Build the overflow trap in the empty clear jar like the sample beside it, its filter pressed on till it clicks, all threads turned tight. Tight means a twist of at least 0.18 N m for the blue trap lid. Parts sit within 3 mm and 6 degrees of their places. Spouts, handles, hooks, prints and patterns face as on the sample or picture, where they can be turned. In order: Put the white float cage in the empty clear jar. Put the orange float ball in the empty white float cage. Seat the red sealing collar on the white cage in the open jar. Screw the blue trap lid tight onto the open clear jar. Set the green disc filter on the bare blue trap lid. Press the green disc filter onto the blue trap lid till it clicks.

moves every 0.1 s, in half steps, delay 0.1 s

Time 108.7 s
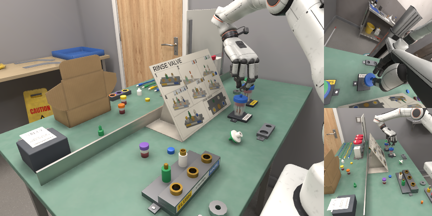C526 R579575464500600500536500407013t521549676i534583678m509583678r486557594l470555585e575493392

R500518496
R500516496
R501514498
R499516497
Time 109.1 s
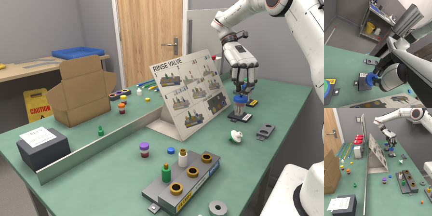C526 R579580464500600500536500407013t521549676i534583678m509584678r486557594l470555585e575494392

R501516498
R501510498
hold
R500500496
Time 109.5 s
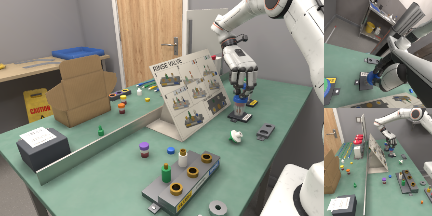C526 R579583464500600500536500407013t521549676i534583678m509584678r486557594l470555585e575495393

hold
hold
R501480498
R501464498
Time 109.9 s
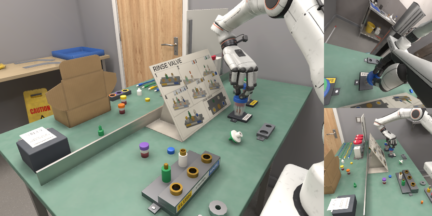C526 R579583463500600500536500407013t521549676i534583678m509584678r486557594l470555585e575495393

R501460498
R499466497
R499480497
hold
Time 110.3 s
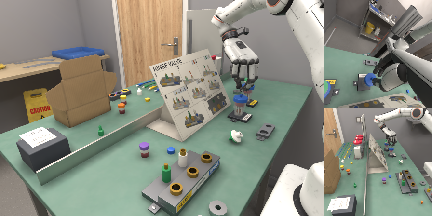C526 R579575464500600500536500407013t521549676i534583678m509584678r486557594l470555585e575493392

hold
hold
Rt500497500i500504500m500504500
Rt500491500i500509500m500509500
Rt500486500i500514500m500514500
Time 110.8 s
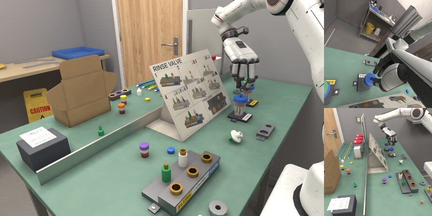C526 R579575464500600500536500407014t521549676i534584678m509584678r486557594l470555585e575493392

Rt500483500i500517500m500517500
Rt500486500i500513500m500513500
Ri500508500
hold
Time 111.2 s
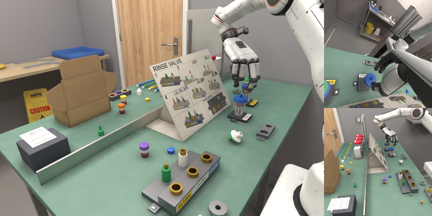C526 R579575464500600500536500407050t521531676i534602678m509603678r486557594l470555585e575493392

hold
hold
R502508496
R500518496
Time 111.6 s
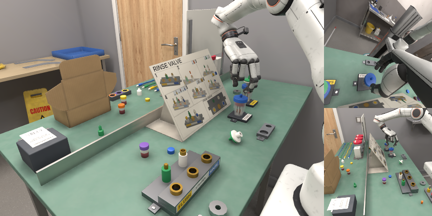C526 R579575464500600500536500407057t521527676i534605678m509605678r486557594l470555585e575493392

R500520496
R499516497
R501508498
hold
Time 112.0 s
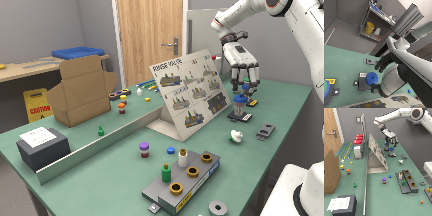C526 R579580463500600500536500407057t521527676i534605678m509605678r486557594l470555585e575494392

hold
R500498496
hold
Rt500503500i500497500m500497500
Rt500509500i500492500m500492500
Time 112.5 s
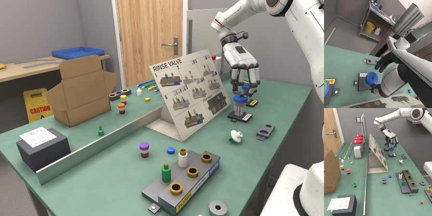C526 R579580463500600500536500407057t521527676i534605678m509605678r486557594l470555585e575494392

Rt500502500i500499500m500499500
Rt501509499i499496499m500496499r500500497l500500498
Rt500501500i500496500m500496500r499500500l499500500
Rt500502500i500496500m500496500r500500501l500500501
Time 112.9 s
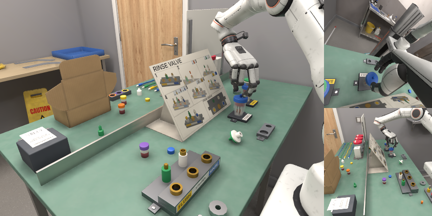C526 R579580463500600500536500407047t521533676i534601678m509601678r486557593l470555584e575494392

Rt499501501i500497501m500496501r500500501l500500501
Ri500497500
Rt500503500
Rt501506499i500496499m500496499
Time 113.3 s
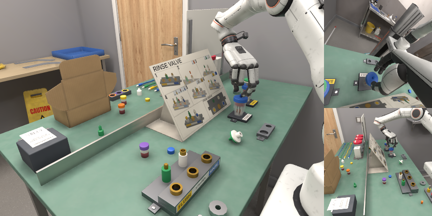C526 R579580463500600500536500407038t521536677i533596678m509595678r486557594l469555585e575494392

Rt501515496i499492498m500492497r500501496l501501497
Rt500502500i500499500m500498499r500501500l501500500
Rt499496501i500503501m500503501r500500501
Ri501505501
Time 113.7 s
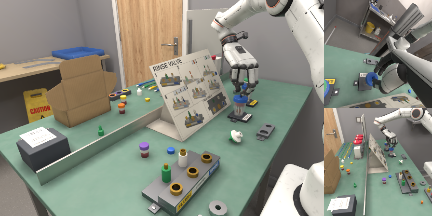C526 R579580463500600500536500407021t522547674i533589677m509589676r486557591l470556583e575494392

Rt500496501
hold
R501494498
R501492498
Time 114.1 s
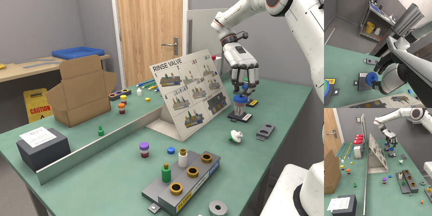C526 R579580463500600500536500407034t521539677i534594678m509594678r486557594l470555585e575494392

hold
hold
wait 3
R500480496t500495500i500505500m500506500
R497460492500498500500t500489500i500511500m500511500
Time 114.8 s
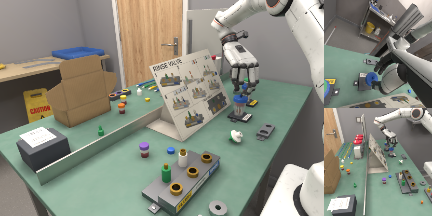C526 R579579463500600500536500407035t521538677i534594678m509594678r486557594l470555585e575494392

R485446468500492500500t500487500i500513500m500513500
R471448441500484500500
R459454420500476500500
R455466411500474500500
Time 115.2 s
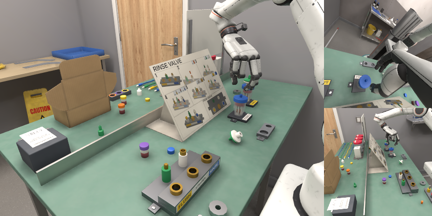C526 R576569457500600500542500409060t521526677i534607678m509607678r486557594l470555585e573486385

R452474407498474499500
R456476409498474499500
R461482421498478499500
R472486439497486501500
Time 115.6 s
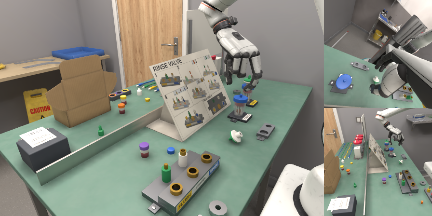C526 R566563438500600501560501420062t521525677i534608678m509608678r486557594l470555585e571472365

R481492462496492500500
R490494479
R495498491497498501500
hold
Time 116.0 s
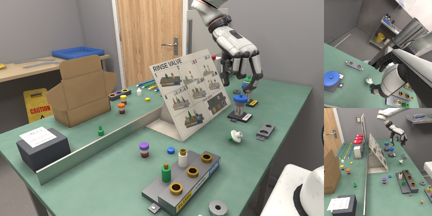C526 R561561429500600501566500425062t521525677i534608678m509608678r486557594l470555585e571469357

hold
hold
hold
hold
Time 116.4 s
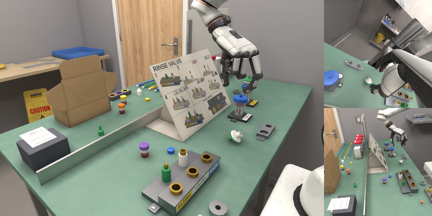C526 R561561429500600500566500425062t521525677i534608678m509608678r486557594l470555585e571469357

hold
R503500499
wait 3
Rt500499500i499502501m500499499
Rt500490502i497512503m499485493
Rt500476502i493526502m498465471
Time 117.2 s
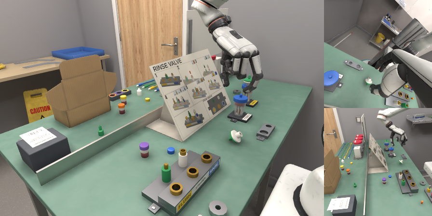C526 R561561429500600500566500425063t521525677i533610678m509607677r486557594l470555585e571469357

Rt500466499i491532498m499457443
Rt500470497i491527496m501473445
Rm502490461
Rm501499484
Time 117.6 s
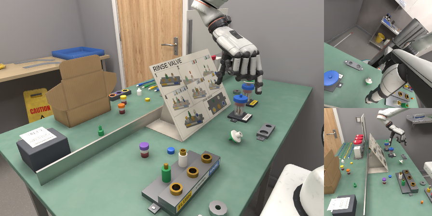C526 R561561429500600500566500425095t521488676i523645677m508563618r486557594l470555585e571469357

Rm500499492
hold
R499498497501498498500t500508502i499490502
R499492493500492496500t500513502i499484502
